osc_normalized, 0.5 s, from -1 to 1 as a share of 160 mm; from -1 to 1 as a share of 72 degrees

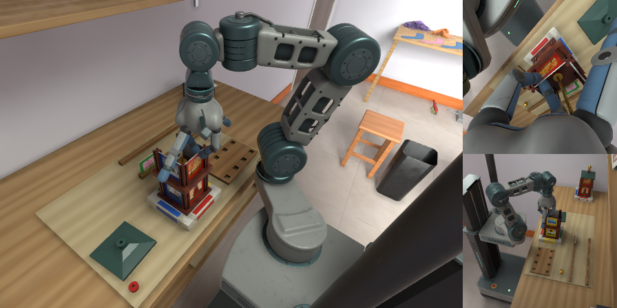R 344 43 225, 0 0 -100, 100 8 0, 0, tips 0 -8 157, 129 0 133, 0 9 157, -126 0 136. Base. Camera 31 381 655, 40 -61 -68, -80 -60 8

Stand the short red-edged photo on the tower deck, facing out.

[0.000, 0.000, 0.000, 0.000, 0.000, 0.000, 0.81, 0.000, -0.091, 0.016, 0.000, 0.000, 0.000, 0.000, 0.096, 0.029, 0.000, 0.000, 0.000, 0.000, 0.000, 0.000]
